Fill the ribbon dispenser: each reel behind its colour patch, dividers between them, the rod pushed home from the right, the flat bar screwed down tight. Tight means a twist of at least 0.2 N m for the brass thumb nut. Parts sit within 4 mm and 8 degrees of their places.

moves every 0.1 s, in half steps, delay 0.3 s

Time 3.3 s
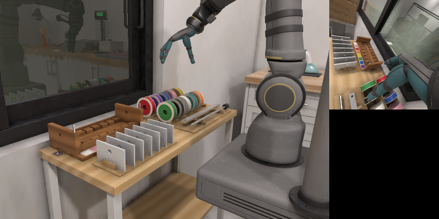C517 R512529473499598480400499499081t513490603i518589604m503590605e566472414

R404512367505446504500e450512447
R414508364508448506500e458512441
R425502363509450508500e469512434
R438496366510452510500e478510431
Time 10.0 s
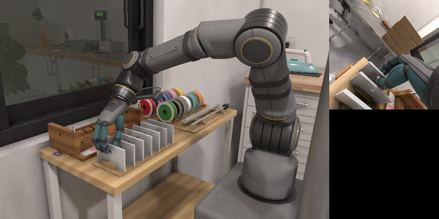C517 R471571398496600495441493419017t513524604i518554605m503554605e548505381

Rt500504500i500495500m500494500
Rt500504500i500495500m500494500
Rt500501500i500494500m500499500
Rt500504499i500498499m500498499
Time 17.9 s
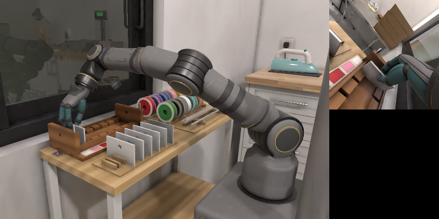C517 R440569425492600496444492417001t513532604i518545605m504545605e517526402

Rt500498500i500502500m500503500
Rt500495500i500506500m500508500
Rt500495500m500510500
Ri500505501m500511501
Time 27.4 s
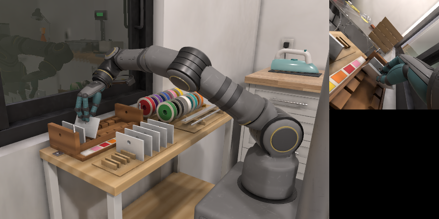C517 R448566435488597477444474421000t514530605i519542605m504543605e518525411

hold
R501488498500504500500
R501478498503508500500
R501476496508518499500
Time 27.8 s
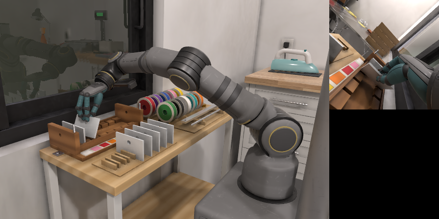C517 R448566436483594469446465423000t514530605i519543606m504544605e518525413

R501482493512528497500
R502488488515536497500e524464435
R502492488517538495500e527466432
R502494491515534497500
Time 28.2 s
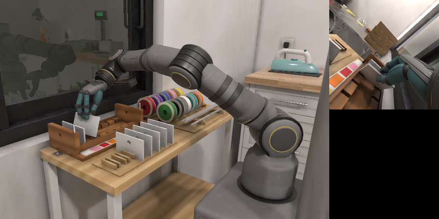C517 R448564435482594471443466425001t513530605i519543606m504544605e519523412

R502496494512530497500
Rt502515495i498491496
hold
R502498501
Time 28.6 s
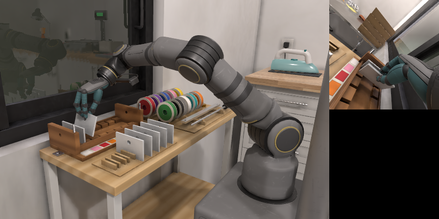C517 R448562434480596483429474434001t513530605i519543606m504544605e523518402

hold
hold
R502500501499502502500
R502504501492506507500
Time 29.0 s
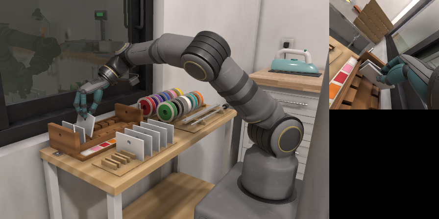C517 R448562433479597488424476440000t513531605i518543606m504545605e526516398

R503508503484510513500
R503512503482510513500
R502514504
R502512504493500505500
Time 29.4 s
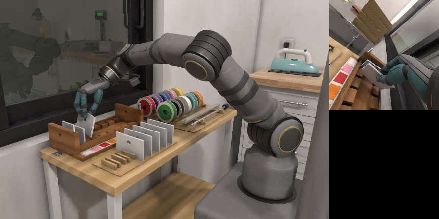C517 R448563433477596486423474441000t513531605i518543606m504545605e526516398

R502510504499496502500
R500506503500486500500
R496502505500472500500
R496500505500464500500
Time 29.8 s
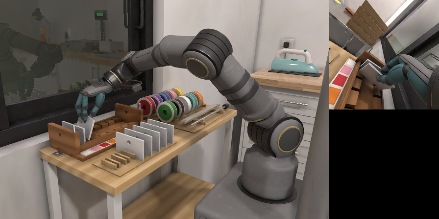C517 R448565434472594481423466446000t513531605i518543606m504545605e526515399

R497500507500464500500
R498500506500468500500
R498500506499472502500
R499500504497478500500
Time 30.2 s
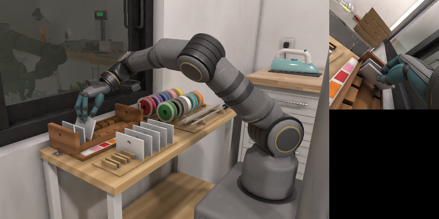C517 R447565434475594477431466436000t513531605i518543606m504545605e524517403

R500502503497488500500
R500502503500496500500
R502504501
hold
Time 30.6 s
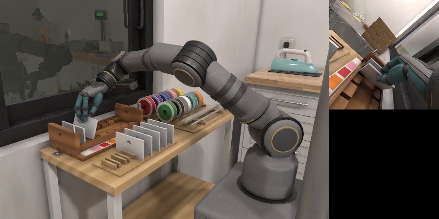C517 R447565434479594473441466426000t513531605i518543606m504545605e521522408

R503502505
R502502504507500495500e495506493
R500500503517496488500e492508488
R498500499528498481500
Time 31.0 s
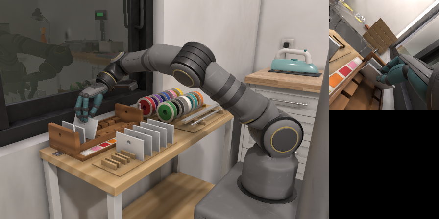C517 R447566434479594474442466426000t513531605i518543606m504545605e520522409

R498500496534500476500
R497500495530504478500
R495498491524504483500
R493498489517504488500
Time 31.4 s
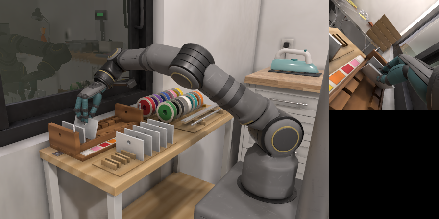C517 R447566435485597482441477423000t513531605i518543606m504545605e519523408

R492500488512502492500
R492502488509502495500
R492502488507502495500
R493504489507502495500
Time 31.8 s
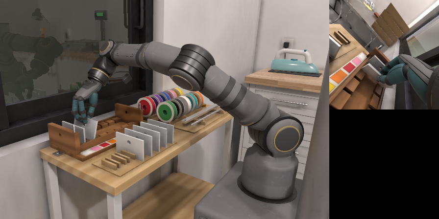C517 R447567434494600495438493422001t513531605i518543606m504545605e519523404

R493506489507500495500
R495508493505500497500
R497508497
hold
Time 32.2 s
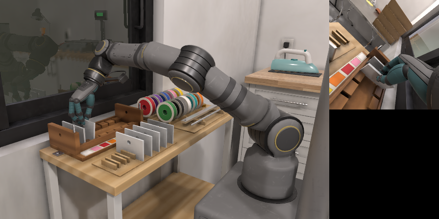C517 R445567432497600499437498422000t513531605i518543606m504545605e519524402

hold
hold
hold
Rt502511496i499493497m500498499
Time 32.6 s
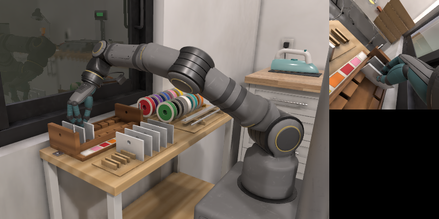C517 R445568431498600501437500422000t513531605i518543606m504545605e518524401

Rt501504499i500498499m500499500
Rt500499500i500501500m500501500
Rt500499500i500501500m500501500
Rt500498500i500501500m500502500
Rt500498500i500502500m500503500
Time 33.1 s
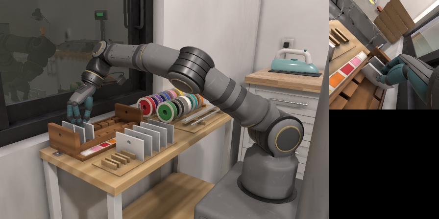C517 R445569431498600501437500422002t513530605i518544606m503545606e518524401

Rt500495500i500507500m500506500
Rt500495500i500509500m500507500
hold
R500500500t500499499m500505500
Rm500505500
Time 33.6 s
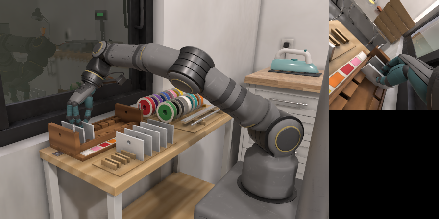C517 R445569431498600501437500422009t513527605i518547606m503549606e518524401

Ri499500500m500506501
hold
Rm500507502
R500496497m500507502
R503478497m500508502
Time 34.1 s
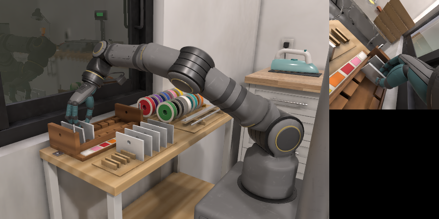C517 R445569431498600501437500422016t513524604i518554606m504552604e518524401

R508456493
R533442481498498499500m500507502e525472479
R562442468497496500500m500501500e542454457
R589458453m500496499e563440435
R605474446496494502500e580434429
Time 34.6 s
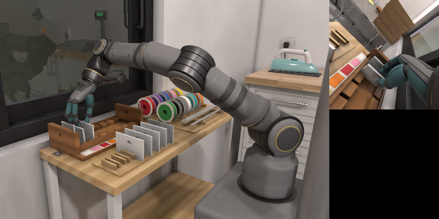C517 R445566431498600501437500422019t513524604i517554606m504557606e519523401

R614490441494494501500e592434433
R618498439494494501500e602438440
R618506439493494499500m500499500e604446447
R610512442493494499500e599458454
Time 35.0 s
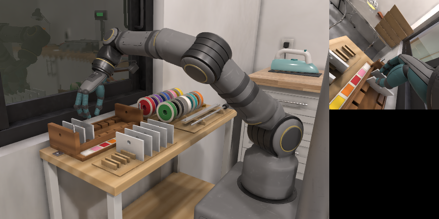C517 R456559425497600500438498421019t513524604i517554606m504556605e527515393

R586526456
R559536471
R531534487498498499500
hold
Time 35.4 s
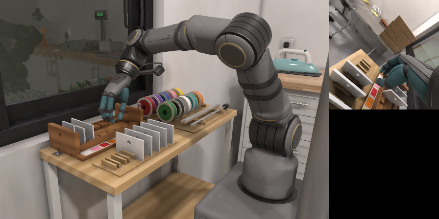C517 R474559415496600497441495420018t513524604i517554606m504555605e543506384

R506508499
hold
hold
hold
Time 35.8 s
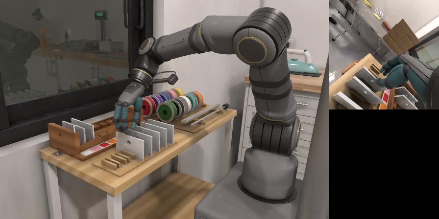C517 R481564411497600496442494419018t513524604i517554606m504555605e549505381

hold
hold
R499514502
R499528502
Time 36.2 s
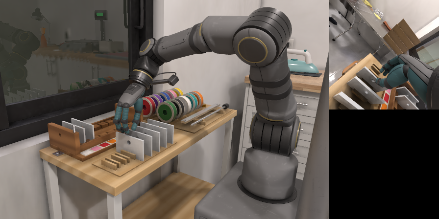C517 R482564411497600495442494419018t513524604i517554606m504555605e549505381

R499538502
R500538503
R500526503
hold
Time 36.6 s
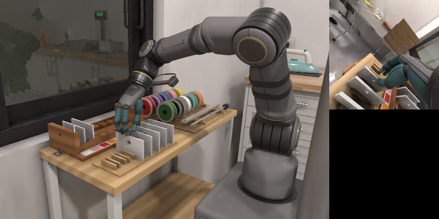C517 R481566411497600495442494419018t513524604i517554606m504555605e548505381

hold
hold
hold
hold
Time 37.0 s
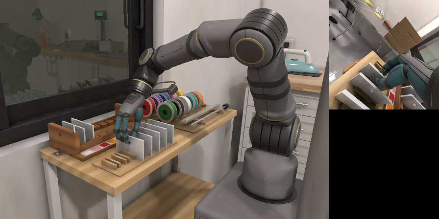C517 R481570411497600495442494419018t513524604i517554606m504555605e547505382

hold
R499500502
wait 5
Rt500503500i500495499m500496500
Rt500504500i500494499m500495500
Ri500494500m500495500
Rt500504500i500496500m500495500
Ri500496500m500495500
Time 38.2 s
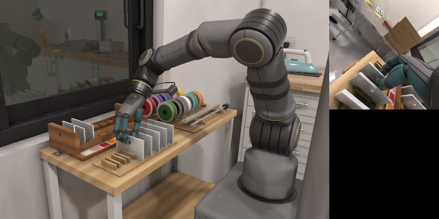C517 R481571411497600496442494419016t513525604i517553606m504554605e547505382

Rt500504500i500495500m500495500
Rt500504500i500495500m500495500
Rt500501500i500498500m500499500
Rt500505498i500497498m500499499
